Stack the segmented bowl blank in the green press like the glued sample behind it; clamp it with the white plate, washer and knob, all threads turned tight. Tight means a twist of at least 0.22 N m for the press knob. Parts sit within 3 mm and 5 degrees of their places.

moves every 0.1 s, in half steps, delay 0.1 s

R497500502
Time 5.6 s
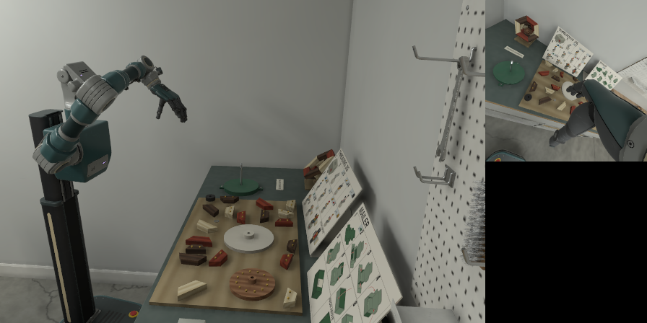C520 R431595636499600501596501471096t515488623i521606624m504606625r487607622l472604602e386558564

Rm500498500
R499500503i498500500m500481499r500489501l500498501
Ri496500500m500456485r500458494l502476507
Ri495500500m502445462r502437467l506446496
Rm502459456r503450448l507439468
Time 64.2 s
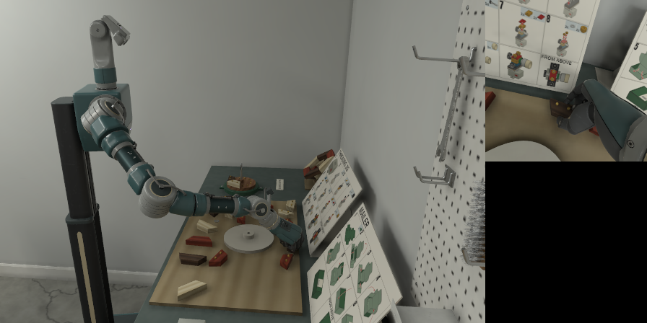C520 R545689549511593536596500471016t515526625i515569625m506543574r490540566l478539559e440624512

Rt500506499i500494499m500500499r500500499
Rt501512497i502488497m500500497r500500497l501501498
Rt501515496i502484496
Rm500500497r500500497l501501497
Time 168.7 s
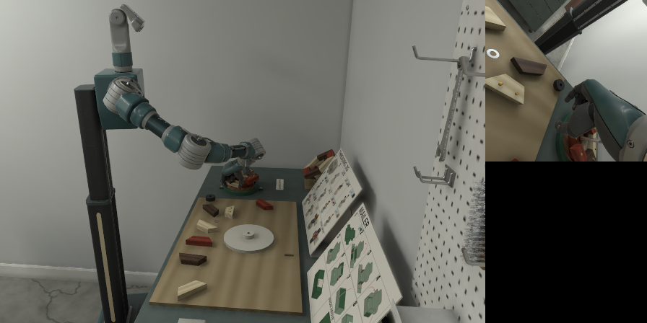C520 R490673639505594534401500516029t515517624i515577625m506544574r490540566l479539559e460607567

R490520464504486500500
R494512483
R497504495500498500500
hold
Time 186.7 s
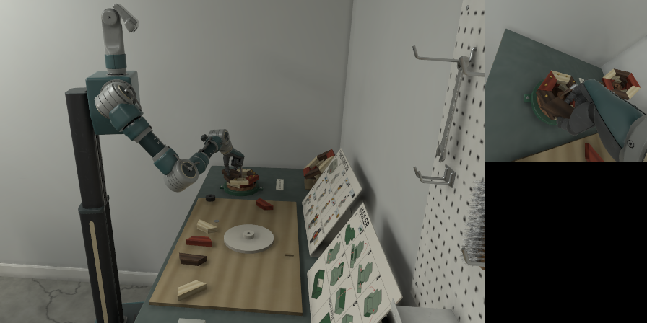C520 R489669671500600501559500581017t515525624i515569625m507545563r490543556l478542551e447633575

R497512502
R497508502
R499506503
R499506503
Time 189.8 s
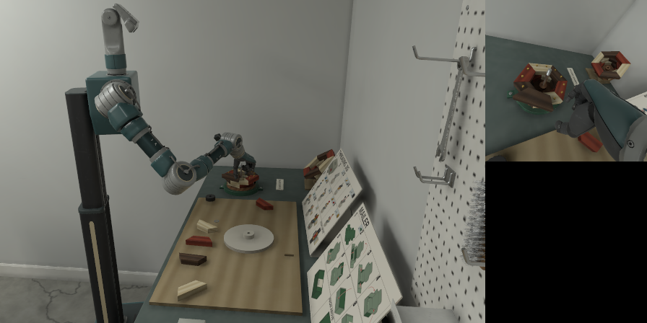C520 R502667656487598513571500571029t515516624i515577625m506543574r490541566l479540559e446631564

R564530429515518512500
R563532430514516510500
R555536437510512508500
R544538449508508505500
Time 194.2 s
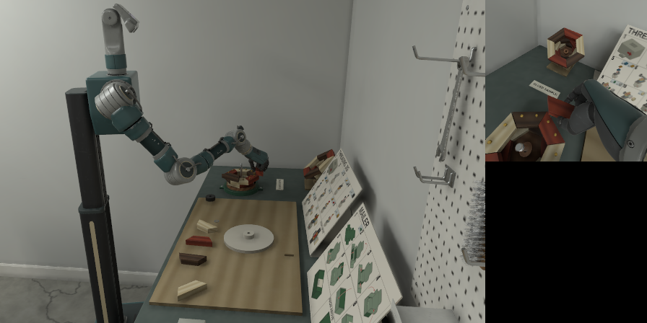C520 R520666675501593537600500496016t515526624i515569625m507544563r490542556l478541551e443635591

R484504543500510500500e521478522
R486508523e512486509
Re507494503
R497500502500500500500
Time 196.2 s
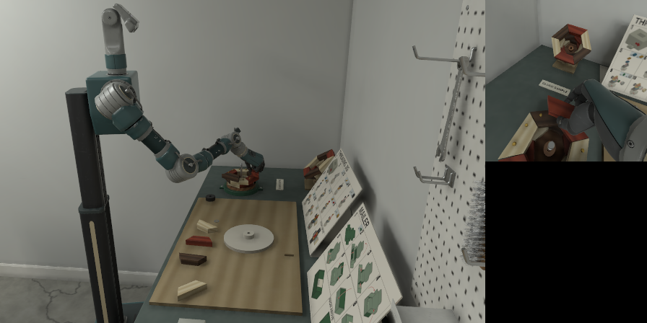C520 R517671683503591542600501491016t515526624i515569625m507544563r490542556l478541551e444634595

R498506501
R497508499
R497508499
R497506502
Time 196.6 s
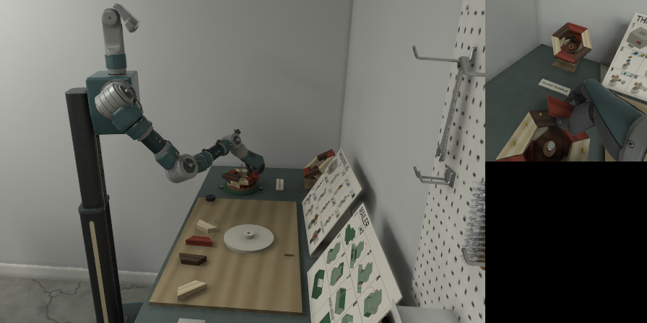C520 R517673683503591542600501491016t515526624i515569625m507544563r490542556l478541551e444634595

R497504502
hold
hold
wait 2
R497500499
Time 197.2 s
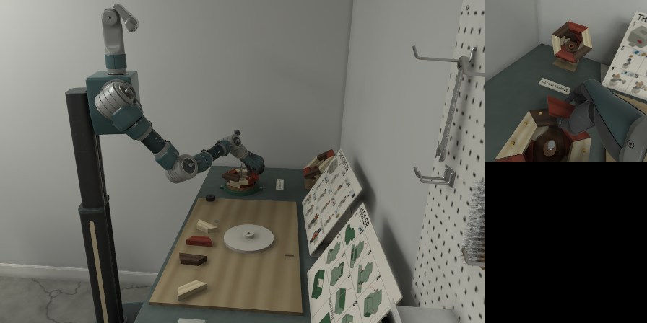C520 R517674683503591542600501491016t515526624i515569625m507544563r490542556l478541551e444634596

Rt500514497i503484496m500501500r499501499l500501499
hold
hold
hold
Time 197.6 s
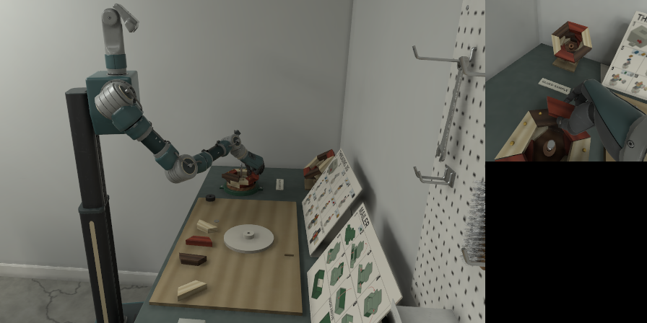C520 R517674683503591542600501491017t515525624i516569625m507545563r490543555l478542551e444634595

R498500501t500508498i500492498
Rt500500499i499500500
R500500500t500499500i500501500
Rt500499500i501502500
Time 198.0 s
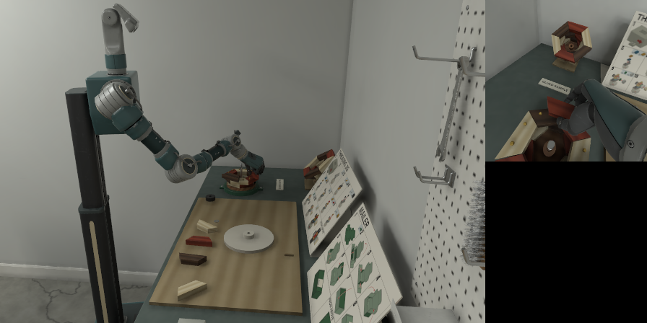C520 R517674683503591542600501491019t515524624i515570625m507545563r490543555l478542550e444634596

Rt500498500i501502500
Rt500498500i500503500
Rt500493500i499506500m500499504r500499504l500500502
Ri499504500m500498507l500499504
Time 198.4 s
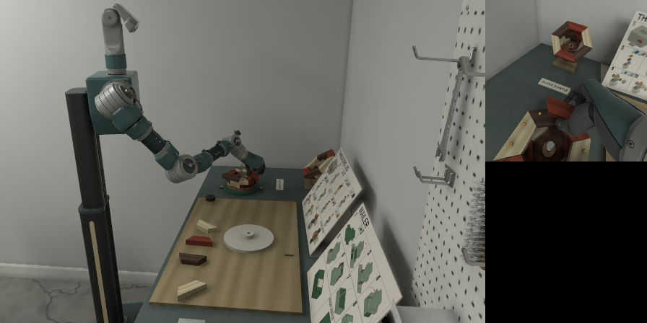C520 R517674683503591542600501491023t515522624i516573625m507545563r490543556l478542551e444634596

Rm500498507r500498507l501498506
Ri500501500m500500506r500499503l501499503
R498492497500498500500m500500505r500500502l500500502
R500480488498494501500r500500502l501499503
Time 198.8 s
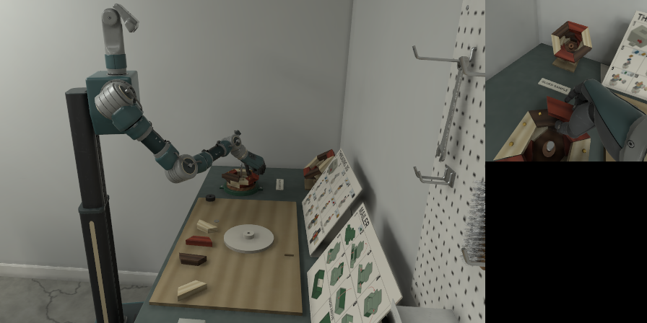C520 R517674683503591542600501492029t515516624i515577625m507543572r490541562l478540556e444634596

R499470472497488499500
R494466449497482499500r500500502l501499503e518494437
R487474426496478500500r500500502e513496414
R479488409494474499500e501498398
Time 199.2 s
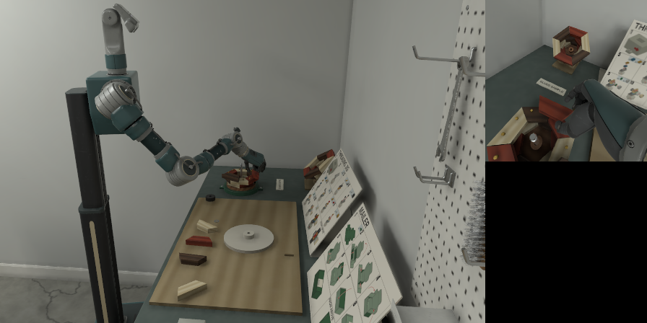C520 R516668674499592540600501502029t515516624i515577625m507543574r490541564l479539559e446634588

R472502402494472499500e493494389
R471504400494470499500r500499501
R471506400494468499500
R471506400494466499500
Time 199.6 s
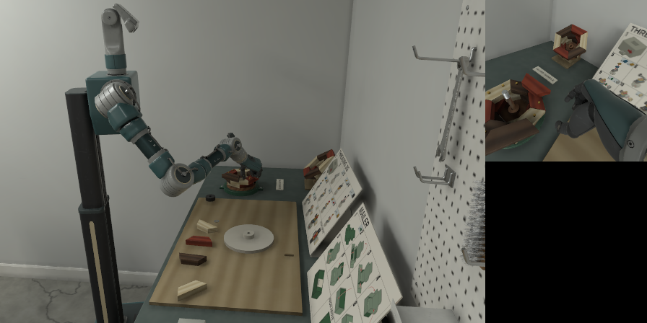C520 R510668652492593535597500523029t515516624i515577625m507543574r490540566l479539560e445632564

R469504401494466499500
R470504403492464498500
R470506403493464497500
R471504405493464497500
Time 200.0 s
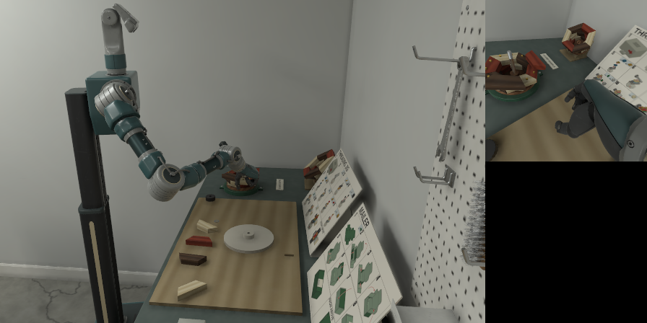C520 R504669630485595527588500548029t515516624i515577625m507543574r490540566l479539560e440625542

R471504405493464497500
R471504407495462496500
R472506409495462496500
R472506409494464494500
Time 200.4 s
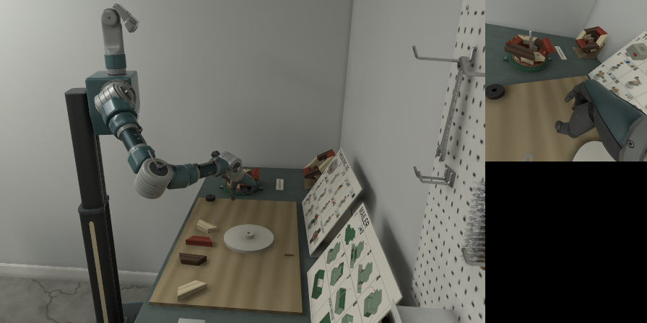C520 R497670609481596519571500570029t515516624i515577625m507543574r490540566l479539560e435614525

R470504410494464494500
R470504410495462496500
R473504411497462495500
R471504412496464493500
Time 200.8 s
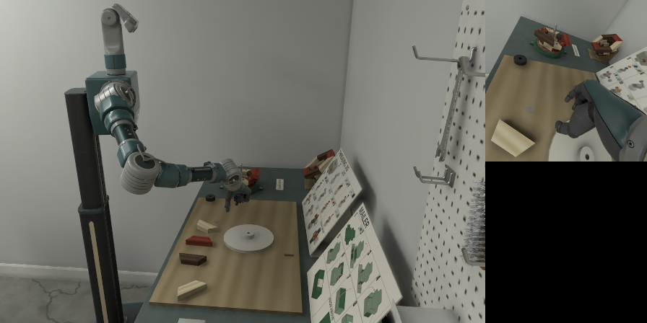C520 R491671588481598510550500587029t515516624i515577625m507543574r490540566l479539560e428606515

R470504410496464493500
R470504410499462494500
R470504410499462494500
R471504407497462492500
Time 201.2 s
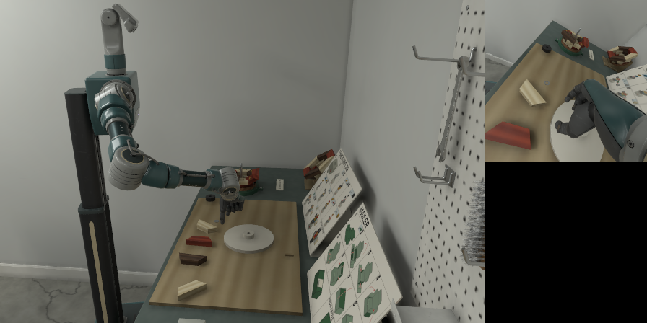C520 R485672568484599504524500597029t515516624i515577625m507543574r490540566l479539560e422600509

R470504406497462492500
R469506404499464494500
R469504404499464494500
R467504401499464494500e491476489
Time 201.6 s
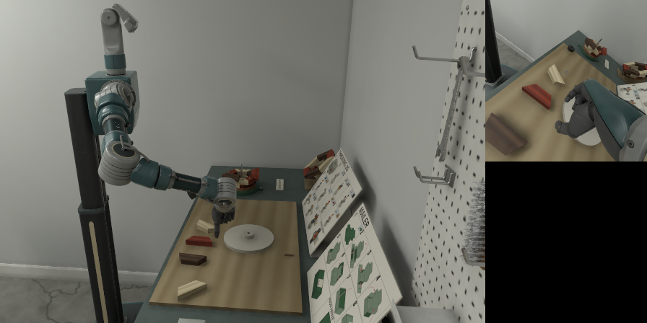C520 R479673547489599500497500600029t515516624i515577625m507543574r490540566l479539560e417594506

R468504400499464494500
R468504400500464493500
R467506401501466494500
R467506401500468496500
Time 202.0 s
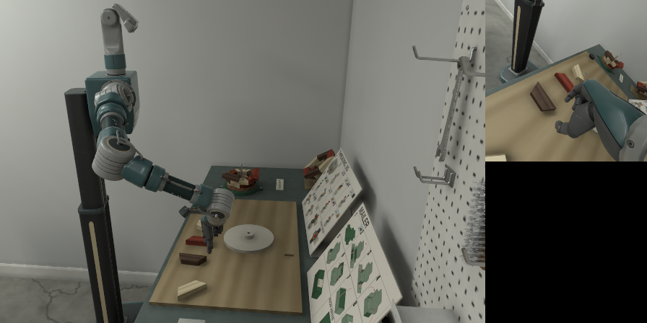C520 R472674524495600499471500596029t515516624i515577625m507543574r490540566l479539560e415590504

R468506400500470496500
R468506400501472494500
R471512407502476496500
R474522420501480497500
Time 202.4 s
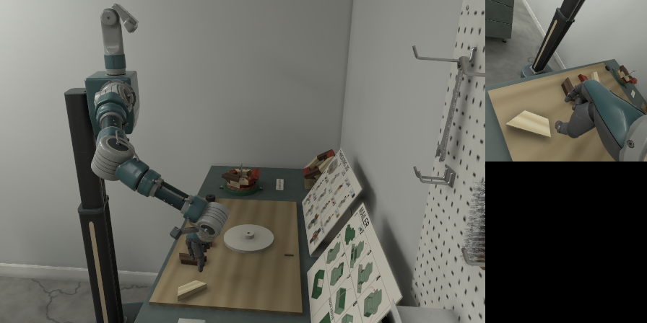C520 R466676502499600500451500587029t515516624i515577625m507543574r490540566l479539560e414589503

R480528444499484498500
R488528472499488498500
R495520492
hold
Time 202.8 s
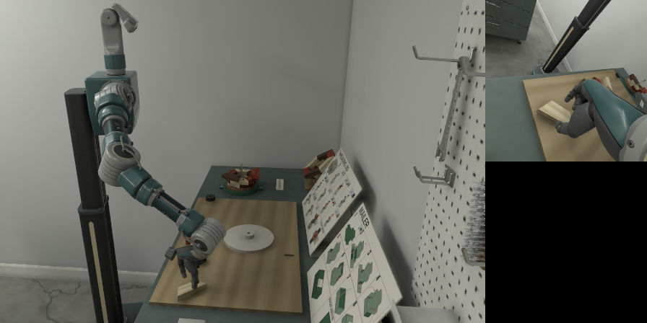C520 R463682491500600501442499582029t515516624i515577625m507543574r490540566l479539560e417595506

R497500502498498501500
hold
hold
R496510505t500505500i500495500
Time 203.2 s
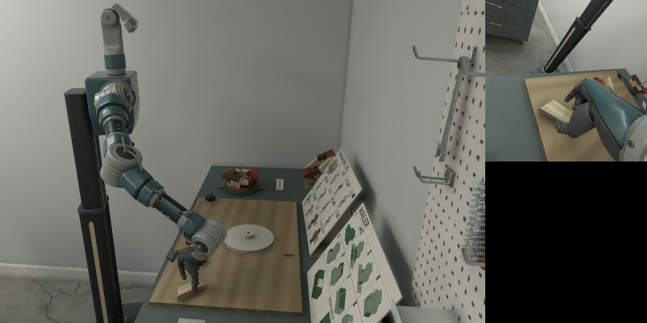C520 R463682491500600500441500581029t515516624i515577625m507543574r490540566l479539560e418596507

R494522506
R496524505499498498500t500505500
R497518502t500504500i500496500
R497510502t500504500i500496500
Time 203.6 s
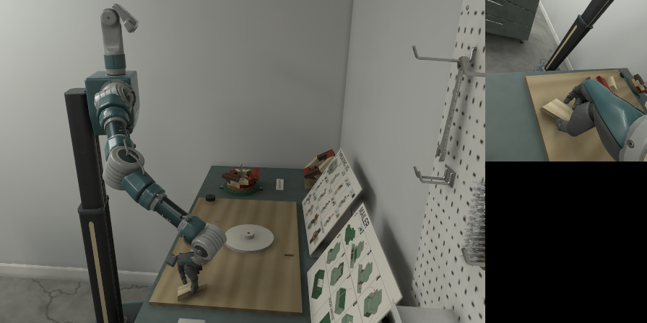C520 R462687491500600500441500581022t515521624i515572625m507543574r490540566l479539560e419599508

R497504502t500504500i500496500
Rt500504500i500498500
Ri500496499
Rt501508498i501490498m500500498r500500498l500500498
Rt501514496i502485496m500500497r500500497
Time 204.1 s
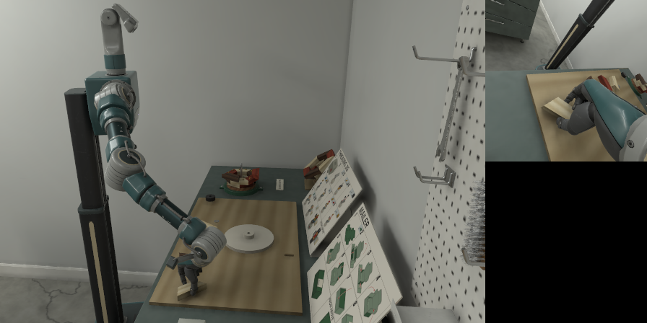C520 R462688491500600500441500580018t515524625i515570625m507543574r490540566l479539560e420600509

Rt501514496i502485496m500500497r500500497l501500497
Rt501516496i502484496m500500497r500500497
R496496505m500500497r500500497l501501497
R494496506m500500497r500500497
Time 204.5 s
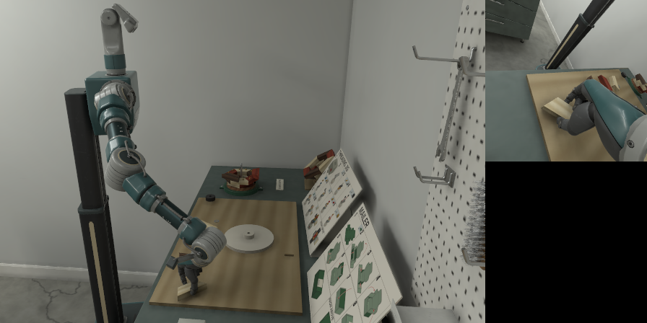C520 R462688491500600500441500580016t515525624i515568625m507543570r490540562l479539556e420600509

Rm500500497r500500497l500500498
Ri502485496m500500497r500501497l500500498
hold
Rm500500497r500501498l500501498
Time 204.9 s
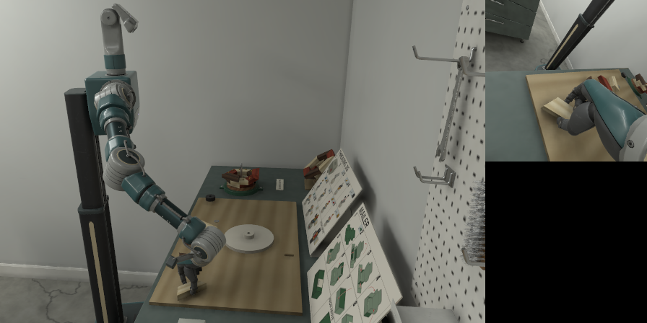C520 R462688492500600500441500581016t515525624i515568625m507543566r490540559l479540553e419599508

R498488504
R499474506
R502458515500502500500m500501499r500501499l500501499
R507442534e486458481
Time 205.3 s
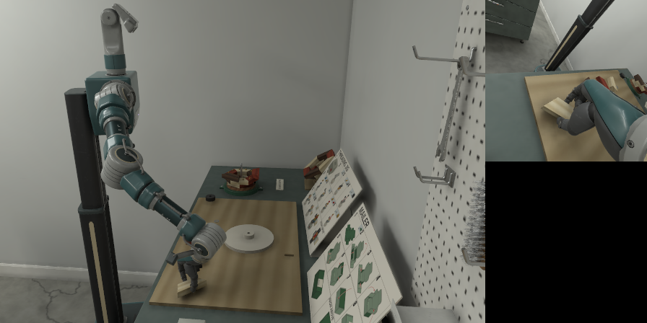C520 R462685492500600500441500581016t515525624i515568625m507543564r490541557l478541552e418598507

R512444561500502500500e484456482
R519462587500504500500m500501499r499501499e489476490
R524480603e499494498
R524488607502504499500
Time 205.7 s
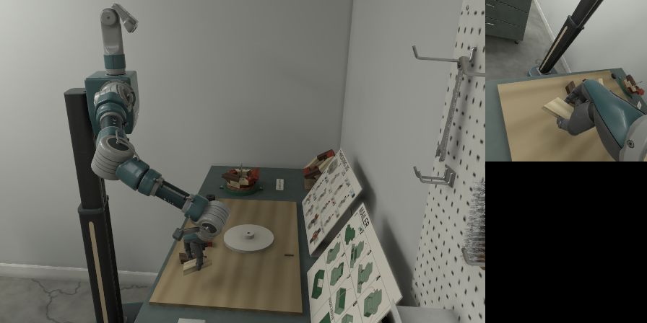C520 R466675507500600499443501582017t515525624i515568625m507545563r490542556l478542551e414589503

R524488607
R524488607502504499500
R524490607502504499500
R524490607502504499500
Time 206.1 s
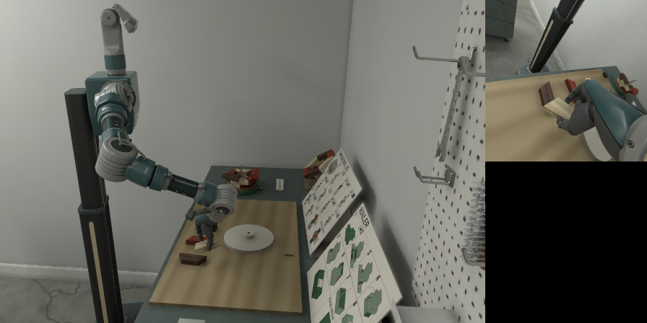C520 R472673530500600499445501583017t515525624i515568625m507545562r490542556l478542551e416591504

R524488607500504500500
R523488606500504500500
R523490606502504499500
R524490607502504499500e538530531
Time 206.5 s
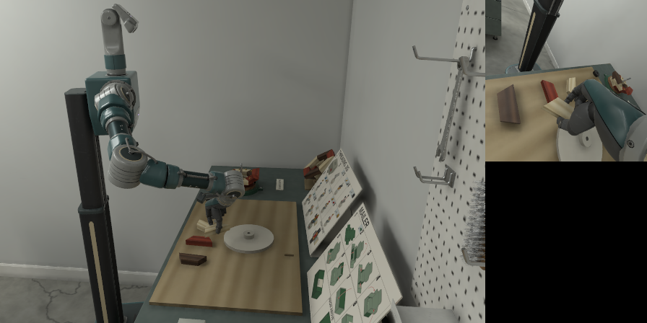C520 R478671553500600499447501585017t515525624i515568625m507545562r490542556l478542551e422598509

R524490607502504499500
R524490607499504498500
R523490606499504498500
R523488606502504499500
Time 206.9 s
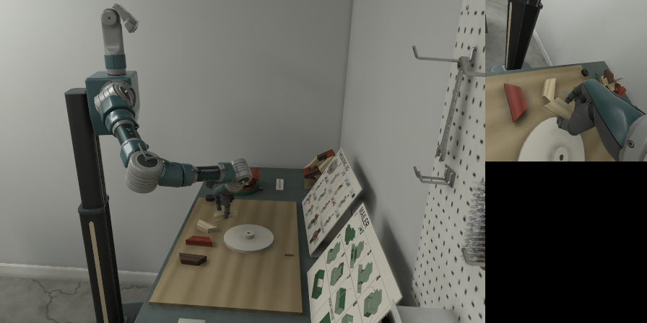C520 R484670576501600499450501586017t515525624i515568625m507545562r490542556l478542551e430605516

R523490606502504499500
R524490607500506500500
R524490607
R521490607502504499500
